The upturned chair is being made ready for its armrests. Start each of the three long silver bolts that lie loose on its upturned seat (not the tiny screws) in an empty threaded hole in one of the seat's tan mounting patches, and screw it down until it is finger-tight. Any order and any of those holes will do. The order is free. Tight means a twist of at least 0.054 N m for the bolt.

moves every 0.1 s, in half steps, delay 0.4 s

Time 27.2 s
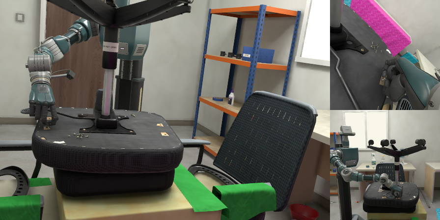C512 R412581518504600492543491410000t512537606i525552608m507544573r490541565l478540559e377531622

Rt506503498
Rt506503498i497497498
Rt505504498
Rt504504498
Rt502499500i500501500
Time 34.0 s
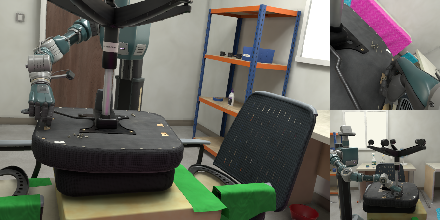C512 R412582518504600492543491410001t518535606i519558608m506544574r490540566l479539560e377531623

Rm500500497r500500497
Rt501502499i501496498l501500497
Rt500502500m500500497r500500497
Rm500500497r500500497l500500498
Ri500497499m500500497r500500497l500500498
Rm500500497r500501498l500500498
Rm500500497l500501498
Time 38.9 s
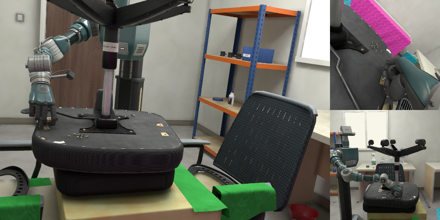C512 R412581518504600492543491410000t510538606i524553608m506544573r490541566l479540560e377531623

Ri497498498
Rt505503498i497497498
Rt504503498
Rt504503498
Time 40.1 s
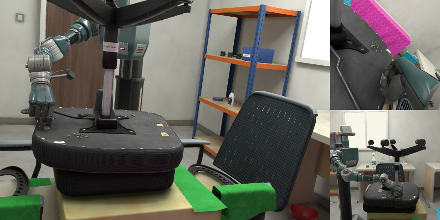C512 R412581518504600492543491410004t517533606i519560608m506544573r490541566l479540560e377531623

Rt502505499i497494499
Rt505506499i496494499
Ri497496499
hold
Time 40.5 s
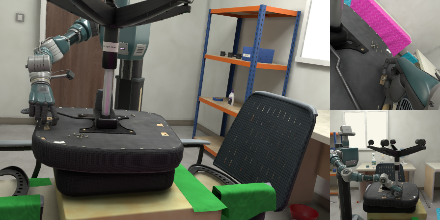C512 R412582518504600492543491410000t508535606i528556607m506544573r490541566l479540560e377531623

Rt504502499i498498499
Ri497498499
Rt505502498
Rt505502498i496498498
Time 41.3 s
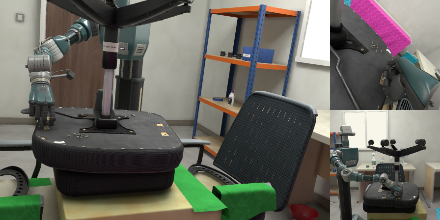C512 R412581518504600492543491410000t514537606i522555608m506544573r490541566l479540560e377531623

Rt502498500i499504500
Rt501497500i499505500
Rt498498500i502503500
Rt494499500i506500500
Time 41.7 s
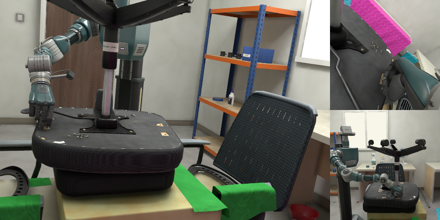C512 R412581518504600492543491410000t517535606i519556608m506544573r490541566l479540560e377531623

Rt490501500i508497500
Rt491502500i507496500
Rt495503500i503496499
Rt501505499i499495498
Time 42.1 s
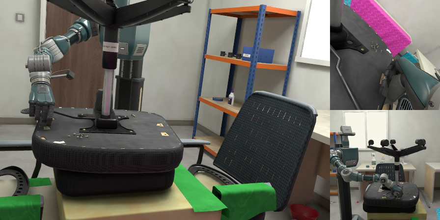C512 R412582518504600492543491410005t516533606i521560608m506544573r490541566l479540560e377531623

Rt504507499i496494498
Rt505505499
hold
Rt504502499i498498499
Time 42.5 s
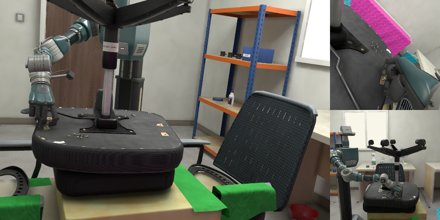C512 R412582518504600492543491410000t508536606i527555607m506544573r490541566l479540560e377531623

Rt504502499i497498499
Rt505502499
Rt505502498i497498498
Rt505502498i497497498
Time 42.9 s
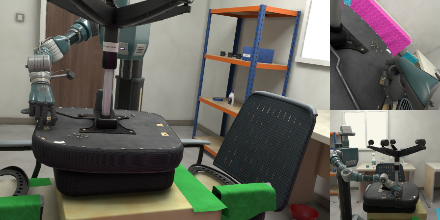C512 R412581518504600492543491410000t511538606i524553608m506544573r490541566l479540560e377531623

Rt505503498
Rt505503498i499497498
R503500503t503499500i499501500
Rt502498500i499503500
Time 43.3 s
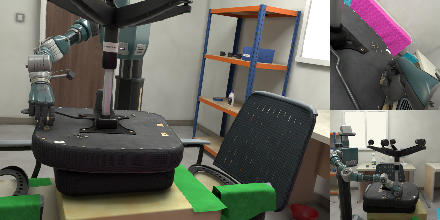C512 R412581518504600492543491410000t514536606i520555608m506544573r490541566l479540560e377531623

Rt501497500i499505500
Rt500498500i501504500
Rt495499500i504502500
Rt492501500i508498500
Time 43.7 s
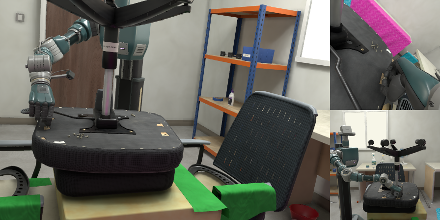C512 R412582518504600492543491410001t518535606i518557608m506544573r490541566l479540560e377531623

Rt490502500i508496500
Rt494503500i505495499
Rt499504500i501495499
Rt503506499i497494498
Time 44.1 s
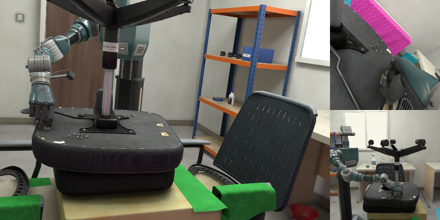C512 R412582518504600492543491410004t512533606i524560608m506544573r490541566l479540560e377531623

Rt505506499i496494499
Rt504503499
Rt504502499i498498499
Ri497498498
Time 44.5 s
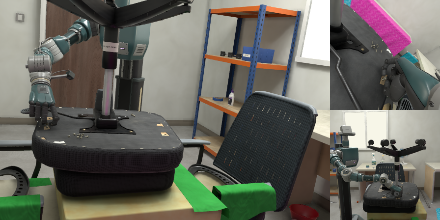C512 R412582518504600492543491410000t509537606i526554607m506544573r490541566l479540560e377531623

Rt505502498
Ri497498498
Rt506502498i497498498
Ri497498498
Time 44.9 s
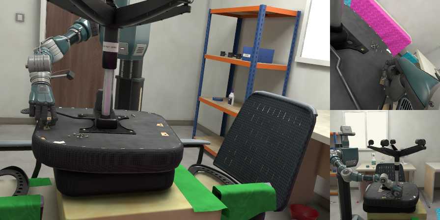C512 R412582518504600492543491410000t511537606i524553608m506544573r490541566l479540560e377531623

Rt505503498
hold
Rt502499500i499502500
Rt502497500i499505500
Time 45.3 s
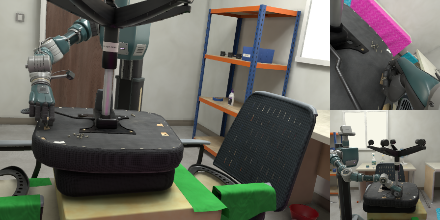C512 R412582518504600492543491410000t515536606i520555608m506544573r490541566l479540560e377531623

Rt501497500
Rt497498500i503503500
Rt493500500i507500500
Rt490502500i509497500
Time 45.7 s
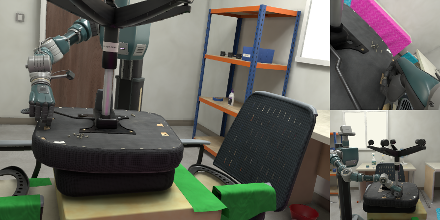C512 R412582518504600492543491410002t518534606i518558608m506544573r490541566l479540560e377531623

Rt492503500i506496500
Rt497503500i502495499
Rt502505500i498494499
Rt504506499i496493498
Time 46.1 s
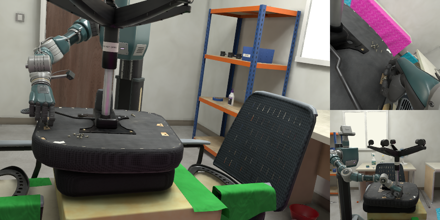C512 R412582518504600492543491410003t510534606i526559608m506544573r490541566l479540560e377531623

Rt504505499
Ri497497499
Rt504502499i498498499
Ri497498499
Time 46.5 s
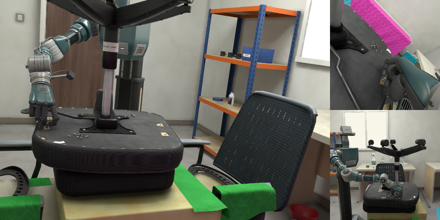C512 R412582518504600492543491410000t510538606i525553607m506544573r490541566l479540560e377531623

Rt505502498i497498498
Rt506502498i497498498
Ri497498498
Rt505503498
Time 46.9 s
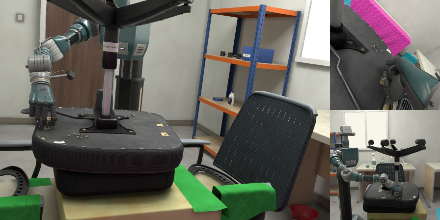C512 R412582518504600492543491410000t512537606i524553608m506544573r490541566l479540560e377531623

Rt504504498
Rt502499500i499501500
Rt502498500i499504500
Rt501497500i499505500
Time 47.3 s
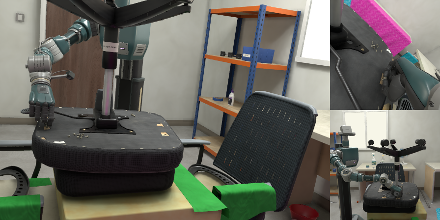C512 R412582518504600492543491410000t516536606i519556608m506544573r490541566l479540560e377531623

Rt499498500i501503500
Rt494499500i505501500
Rt491501500i508498500
Rt491502500i508496500
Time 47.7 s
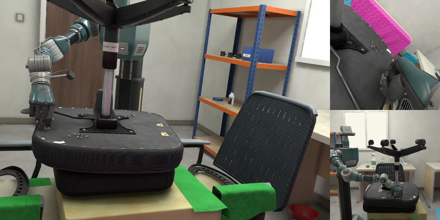C512 R412582518504600492543491410003t518534606i518559608m506544573r490541566l479540560e377531623

Rt495503500i504496499
Rt500505500i500495499
Rt504506499i497494498
Rt504506499i496494499
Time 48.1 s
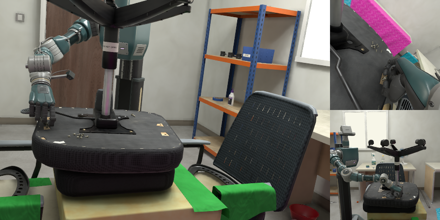C512 R412582518504600492543491410003t510533606i526559608m506544573r490541566l479540560e377531623

Rt504503499
Rt504502499i498498499
Ri498498498
Rt505502498i497498498
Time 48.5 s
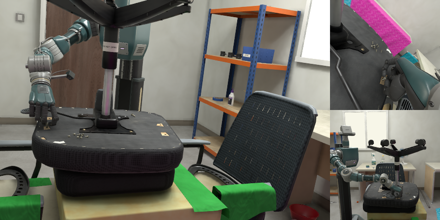C512 R412582518504600492543491410000t510538606i525553608m506544573r490541566l479540560e377531623

Rt505502498
Rt506502498i497498498
Ri497497498
Rt505503498i498497498
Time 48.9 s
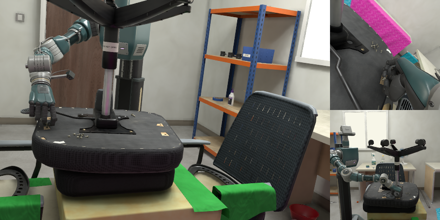C512 R412582518504600492543491410000t513537606i522554608m506544573r490541566l479540560e377531623

hold
Rt502499500i500503500
Rt501497500i499505500
Rt500497500i500505500
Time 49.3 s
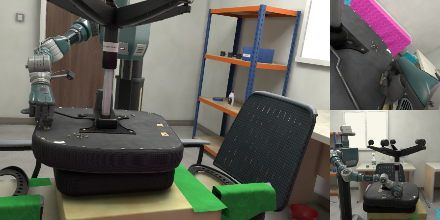C512 R412582518504600492543491410000t517535606i519556608m506544573r490541566l479540560e377531623

Rt496498500i503502500
Rt492500500i507499500
Rt490502500i509496500
Rt493503500
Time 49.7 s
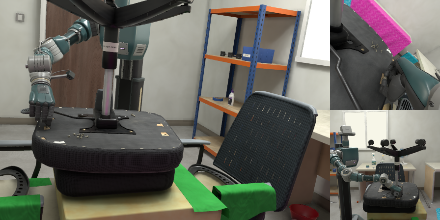C512 R412582518504600492543491410004t518533606i518560608m506544573r490541566l479540560e377531623

Rt498504500i501495499
Rt503506499i497494498
Rt505506499i496493498
Ri497496499
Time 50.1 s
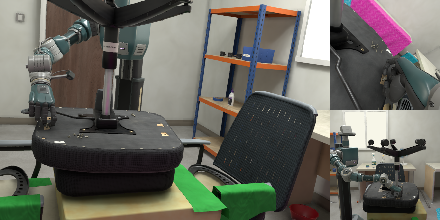C512 R412582518504600492543491410002t508534606i527557608m506544573r490541566l479540560e377531623

Rt504502499
Ri497498499
Rt504502498
Rt505502498i497498498
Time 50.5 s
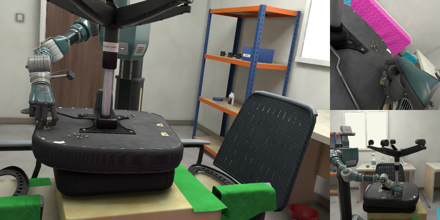C512 R412582518504600492543491410000t510538606i525553607m506544573r490541566l479540560e377531623

Rt506502498i497498498
Ri497498498
Rt505503498
hold
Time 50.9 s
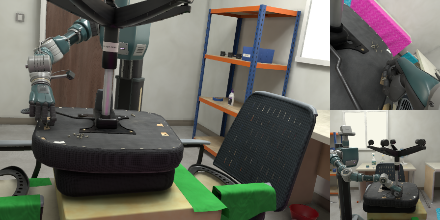C512 R412582518504600492543491410000t513536606i522554608m506544573r490541566l479540560e377531623

Rt502499500i499501500
Rt502498500i499504500
Rt501497500i499505500
Rt498498500i502503500
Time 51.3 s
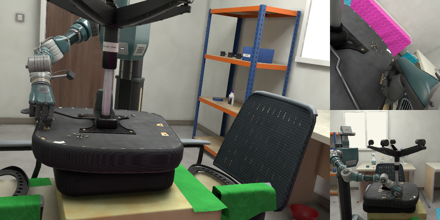C512 R412582518504600492543491410000t517535605i519556608m506544573r490541566l479540560e377531623

Rt494500500i506501500
Rt491501500i509498499
Rt491502500i507496499
Rt495503500i503495499
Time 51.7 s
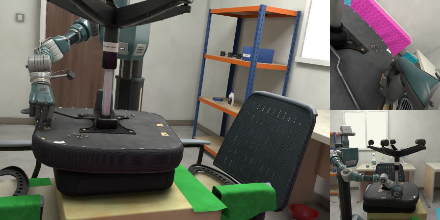C512 R412582518504600492543491410005t517533606i519560608m506544573r490541566l479540560e377531623

Rt500505500i498494500
Rt504506499i496494499
Rt505505499i496495499
hold
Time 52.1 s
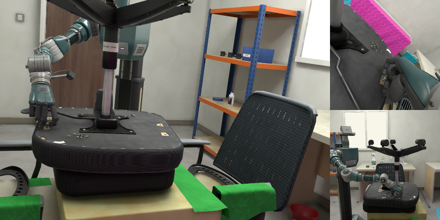C512 R412582518504600492543491410000t508535606i527556607m506544573r490541566l479540560e377531623

Rt504502499i498498499
Rt505502499i498498498
Ri497498498
Rt505502498i497498498
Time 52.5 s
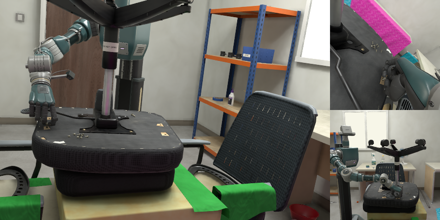C512 R412582518504600492543491410000t510538606i524553608m506544573r490541566l479540560e377531623

Rt505502498i497497498
Rt506503498i498497498
hold
Rt502499500i499501500
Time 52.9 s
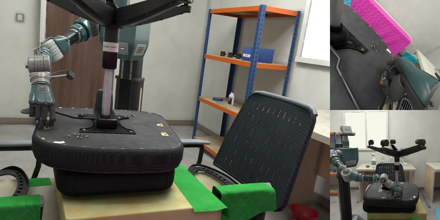C512 R412582518504600492543491410000t514536606i521555608m506544573r490541566l479540560e377531623

Rt501498500i499503500
Rt501497500i499505500
Rt500498499i501504499
R502500501t496499500i505502500
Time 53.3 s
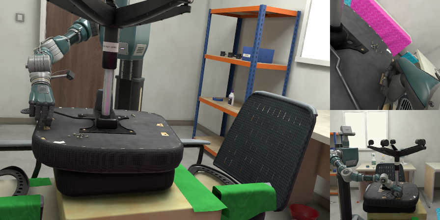C512 R412582518504600492543491410000t517535606i519556608m506544573r490541566l479540560e377531623

Rt492501500i508498500
Rt490502500i508496500
Rt493503500i504496499
Rt499504500i500495499
